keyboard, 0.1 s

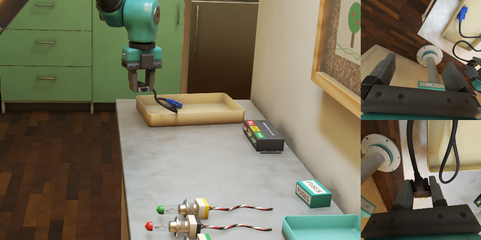R -84 428 1541, 0 100 0, 92 0 38, 33. L -152 287 1788, 0 100 0, 49 0 -87, 94. Camera 545, 1 32 95, 100 -5 0

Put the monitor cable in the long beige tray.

R> a6 w6 e2 x33
